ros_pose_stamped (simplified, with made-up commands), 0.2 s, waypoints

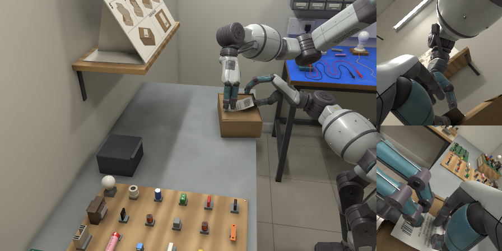R 613 -40 892, 0 0 -100, -2 100 0, 16, tips 22 41 152, 30 77 154, 5 79 153. L 539 -62 919, 91 6 -41, -41 7 -91, 33, tips 21 -27 153, 30 -80 154, 6 -80 154. Base. Camera 580 1011 1467, 16 -82 -55, -98 -18 -1
right_pose: {position: {x: 0.6131, y: -0.0404, z: 0.8923}, orientation: {x: 0.008, y: -1.000, z: 0.000, w: 0.001}}
right_gripper: {position: 0.0162}
right_thumb: {thumb_x: 0.0221, thumb_y: 0.0414, thumb_z: 0.1518}
right_index: {index_x: 0.0298, index_y: 0.0769, index_z: 0.1537}
right_middle: {middle_x: 0.0055, middle_y: 0.0793, middle_z: 0.1534}
left_pose: {position: {x: 0.5395, y: -0.0618, z: 0.9192}, orientation: {x: -0.585, y: 0.600, z: -0.353, w: 0.416}}
left_gripper: {position: 0.0327}
left_thumb: {thumb_x: 0.0212, thumb_y: -0.0267, thumb_z: 0.1527}
left_index: {index_x: 0.0302, index_y: -0.0796, index_z: 0.1544}
left_middle: {middle_x: 0.0057, middle_y: -0.0799, middle_z: 0.1540}
base: {forward: 0.0000, left: 0.0000, turn_left: 0.000}

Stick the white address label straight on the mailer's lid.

right_pose: {position: {x: 0.6134, y: -0.0415, z: 0.8890}, orientation: {x: 0.008, y: -1.000, z: 0.002, w: 0.003}}
right_gripper: {position: 0.0221}
right_thumb: {thumb_x: 0.0213, thumb_y: 0.0377, thumb_z: 0.1526}
right_index: {index_x: 0.0298, index_y: 0.0799, index_z: 0.1547}
right_middle: {middle_x: 0.0055, middle_y: 0.0803, middle_z: 0.1541}
left_pose: {position: {x: 0.5331, y: -0.0622, z: 0.9202}, orientation: {x: -0.585, y: 0.600, z: -0.352, w: 0.416}}
left_gripper: {position: 0.0312}
left_thumb: {thumb_x: 0.0215, thumb_y: -0.0290, thumb_z: 0.1536}
left_index: {index_x: 0.0301, index_y: -0.0793, index_z: 0.1544}
left_middle: {middle_x: 0.0057, middle_y: -0.0805, middle_z: 0.1539}
base: {forward: 0.0001, left: 0.0001, turn_left: 0.000}
